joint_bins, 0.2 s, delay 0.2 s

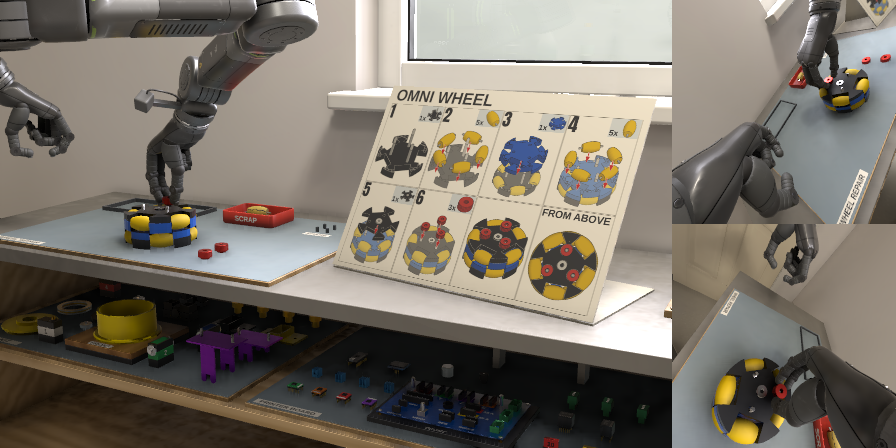R joints 97 39 -113 99 -80 32 161, 480 -78 81, 0 0 -100, 33 94 0, 18, tips 15 30 124, 24 63 125, 6 63 124, -10 43 56, -22 42 51. L joints 56 54 -58 128 52 -73 37, 423 154 135, -1 0 -100, -87 49 1, 14, tips 17 -27 106, 17 -67 108, 6 -44 74, -10 -40 66, -21 -39 60. Torso joints 251. Base. Camera -662 -1024 361, 86 47 -22, 48 -88 -1

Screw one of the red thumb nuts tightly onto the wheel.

114 117 150 99 161 174 46 78 128 128 128 128 128 128 128 128 129 128 128 131 128 127 131 128 128 128 128 128 128 128 36 128 128 128 128 128 128 128 128 128 128 128 128 128 128 128 128 128 128 128
